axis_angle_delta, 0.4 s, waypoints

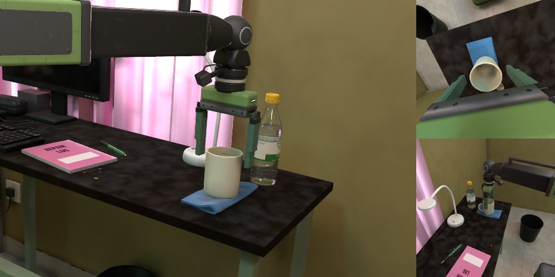R 748 -246 97, 0 0 -100, 4 100 0, 110. Camera -153 -705 419, 84 47 -27, 50 -86 8

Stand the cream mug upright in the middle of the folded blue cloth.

position: 0.0 0.0 4.8; rotation: 0.68 0.73 -0.07 0.1
